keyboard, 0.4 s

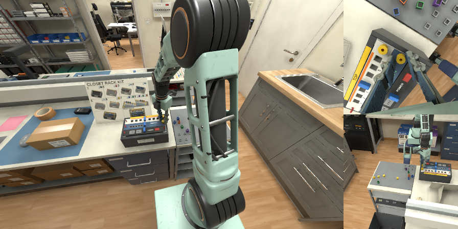R -53 540 470, -1 100 0, 80 1 -60, 29. Base. Camera 676, 0 72 69, 100 0 0

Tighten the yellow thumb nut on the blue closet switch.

> q23 x29
